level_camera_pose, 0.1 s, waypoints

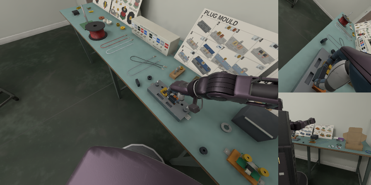R 148 405 237, 0 100 0, -62 0 78, 18, tips 13 18 105, 12 59 105, 5 37 53, -8 35 47, -18 35 43. Base. Camera 499, 0 83 55, 100 0 0
R537601309500600500438500578018t500500500i500500500m500500500r500500500l500500500 B500500500

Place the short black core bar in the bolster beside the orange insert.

R536608309500600500438500578002t501518495i503483495m500500501l500499501 B500499500
